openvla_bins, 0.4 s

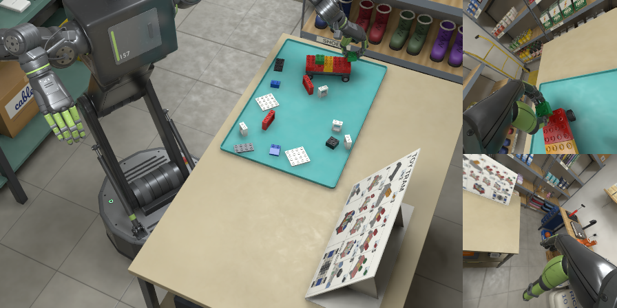R -398 -81 1432, 2 62 78, 58 63 -52, 96, tips 15 -12 123, 21 106 124, 4 106 125, -13 107 122, -28 104 102. L 427 -354 2063, 3 61 79, -100 8 -2, 26, tips 15 -27 124, 24 -67 125, 7 -68 124, -10 -41 57, -21 -41 51. Base. Camera 2323, -3 -62 -78

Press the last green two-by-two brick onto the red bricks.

128 128 128 128 128 128 255 128 128 128 128 128 128 128 128 128 128 128 128 128 128 128 96 129 133 127 149 155 29 128 128 128 128 128 128 128 128 128 128 126 127 128 128 128 128 128 128
